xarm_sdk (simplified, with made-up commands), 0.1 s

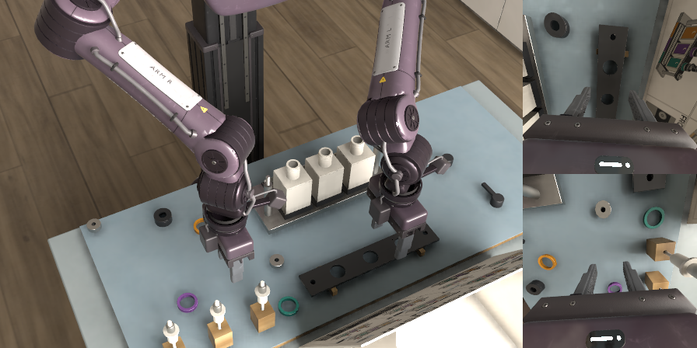R 534 -287 926, 0 0 -100, 100 -3 0, 45. L 612 -7 926, 0 0 -100, 100 -1 0, 66. Base. Camera 1178 -545 1933, -60 30 -74, 45 89 -1
right.set_servo_cartesian([533.7, -287.1, 926.1, 180.0, -0.2, 88.1])
right.set_gripper_position(344)
left.set_servo_cartesian([611.8, -6.9, 926.5, 180.0, -0.1, 89.6])
left.set_gripper_position(507)
base.move(0.0, 0.0, 0.0)

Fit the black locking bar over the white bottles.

right.set_servo_cartesian([534.1, -287.4, 919.0, 180.0, -0.3, 89.6])
left.set_servo_cartesian([611.7, -6.6, 926.5, 179.9, 0.0, 89.6])
